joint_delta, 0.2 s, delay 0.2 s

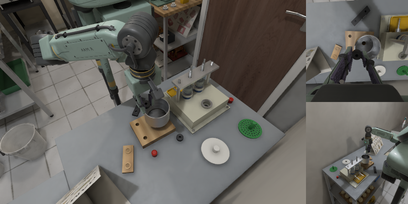R joints 83 113 -60 111 127 -109 -140, 559 -122 186, -7 1 -100, -1 100 1, 25. Torso joints 595. Base. Camera 868 -249 609, -56 27 -78, 50 86 -6

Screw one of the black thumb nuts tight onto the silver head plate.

R339553516456564490583475 T501 B500500500
